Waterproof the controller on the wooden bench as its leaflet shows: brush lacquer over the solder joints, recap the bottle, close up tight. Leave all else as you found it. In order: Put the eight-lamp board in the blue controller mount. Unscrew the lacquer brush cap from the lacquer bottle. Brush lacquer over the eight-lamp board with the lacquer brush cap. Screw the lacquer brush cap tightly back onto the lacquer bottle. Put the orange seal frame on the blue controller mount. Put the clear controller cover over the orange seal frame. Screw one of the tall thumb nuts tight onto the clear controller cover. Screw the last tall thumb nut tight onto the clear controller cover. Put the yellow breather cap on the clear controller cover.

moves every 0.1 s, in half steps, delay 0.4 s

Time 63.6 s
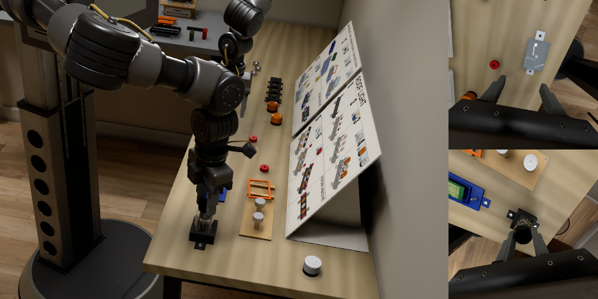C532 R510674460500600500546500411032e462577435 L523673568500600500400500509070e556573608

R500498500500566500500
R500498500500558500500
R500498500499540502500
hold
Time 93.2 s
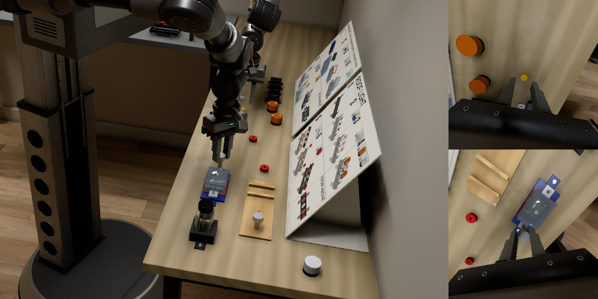C532 R518679517500600500422500437024e494566480 L538684612501600500401501514032e551582662

R500510500
R500510500
R500510500
R498510499
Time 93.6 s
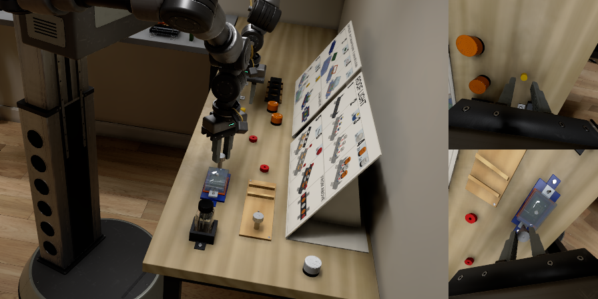C532 R518679517500600500422500437024e494566480 L538684612501600500401501514032e551582662

R498508499
hold
R500504500
hold
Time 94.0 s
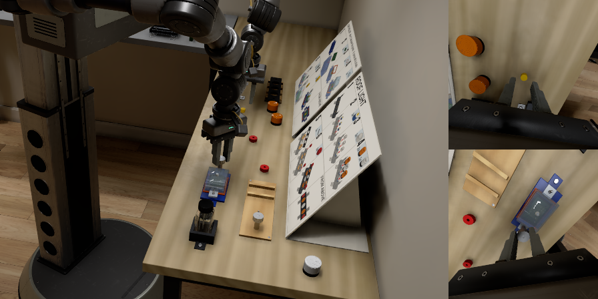C532 R519682517500600500422500437024e494568480 L538684612501600500401501514032e551582662

hold
R500502500502546501500
R500500500502592501500
R500500500500616500500
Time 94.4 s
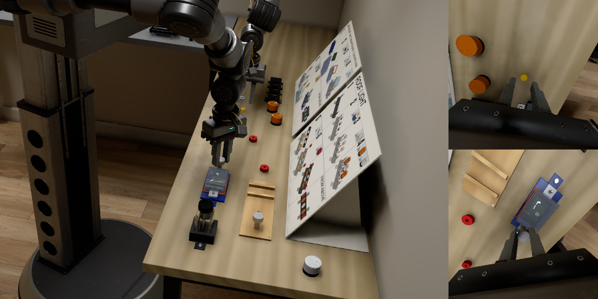C532 R518682517500600500422500437024e495569480 L538684612501600500401501514032e551582662

R500500500500618500500
R502500501501618498500
R502500501501618498500e497524486
R502500501500616500500
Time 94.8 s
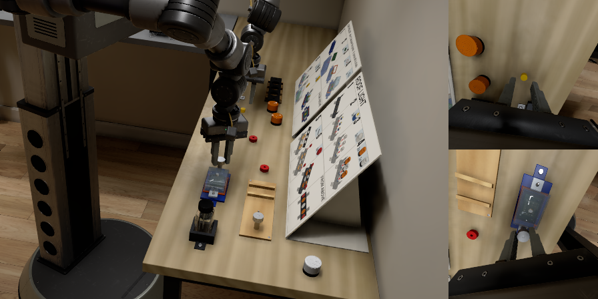C532 R518682517499600500404500473024e494571478 L538684612501600500401501514032e551582662

R502500501500616500500
R504500501500616500500
R504500501501616498500
R504500500501616498500
